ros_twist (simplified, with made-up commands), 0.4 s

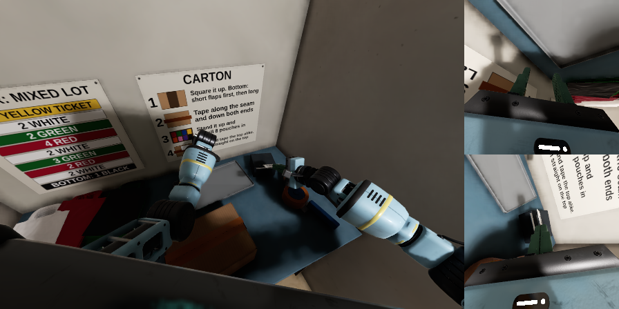R 584 -106 168, 66 59 -47, 50 13 86, 0. L 595 290 110, 13 49 -86, -97 25 0, 46. Base. Head 9 41. Camera 96 12 649, 74 11 -66, 15 -99 0

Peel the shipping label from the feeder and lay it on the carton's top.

right_twist: {linear: {x: -0.075, y: 0.079, z: 0.021}, angular: {x: -0.01, y: 0.00, z: 0.58}}
right_gripper: {position: 0.000}
left_twist: {linear: {x: 0.002, y: 0.022, z: 0.014}, angular: {x: -0.12, y: -0.07, z: 0.00}}
left_gripper: {position: 0.046}
cmd_vel: {linear: {x: 0.000, y: 0.000}, angular: {z: 0.000}}
head: {pan: 0.00, tilt: 0.00}
